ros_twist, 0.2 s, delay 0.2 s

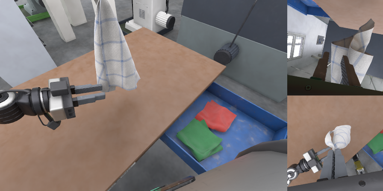R 441 -47 1262, 17 0 -99, -14 -99 -3, 2. L 392 18 1025, 10 -96 -24, 99 11 0, 26. Base. Head -19 52. Camera 111 -24 1330, 58 -20 -79, -32 -95 0

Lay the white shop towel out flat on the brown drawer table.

right_twist: {linear: {x: 0.000, y: 0.000, z: 0.000}, angular: {x: 0.00, y: 0.00, z: 0.00}}
right_gripper: {position: 0.002}
left_twist: {linear: {x: 0.035, y: -0.008, z: -0.002}, angular: {x: 0.00, y: 0.00, z: 0.00}}
left_gripper: {position: 0.026}
cmd_vel: {linear: {x: 0.000, y: 0.000}, angular: {z: 0.00}}
head: {pan: 0.00, tilt: 0.00}
